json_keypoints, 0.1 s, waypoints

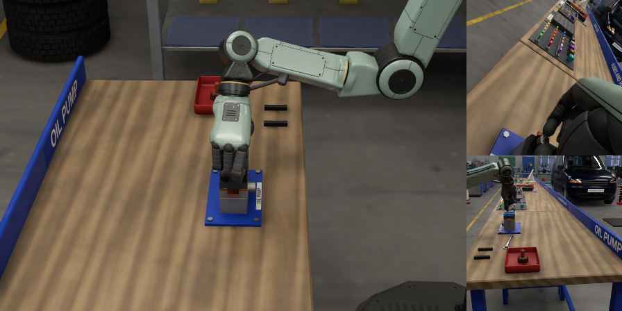R 542 168 923, 0 0 -100, 11 99 0, 5, tips 23 39 129, 24 74 131, 8 52 90, -14 48 79. Base. Camera 470 1494 1859, 5 -83 -56, -100 -5 -2
{"arm": {"points": [542.4, 168.0, 1042.9, 540.8, 155.7, 923.0, 543.6, 180.1, 922.9], "thumb": [22.7, 39.1, 128.8], "index": [23.8, 73.6, 130.6], "middle": [8.2, 52.1, 89.7], "ring": [-13.5, 48.4, 79.4]}, "base": [0.0, 0.0, 0.000]}

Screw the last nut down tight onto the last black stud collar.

{"arm": {"points": [541.8, 168.1, 1042.9, 540.5, 157.5, 922.9, 542.8, 178.5, 922.9], "thumb": [21.7, 42.1, 128.8], "index": [23.8, 69.6, 130.6], "middle": [8.2, 52.1, 89.8], "ring": [-13.6, 48.4, 79.1]}, "base": [-0.1, 0.0, 0.000]}
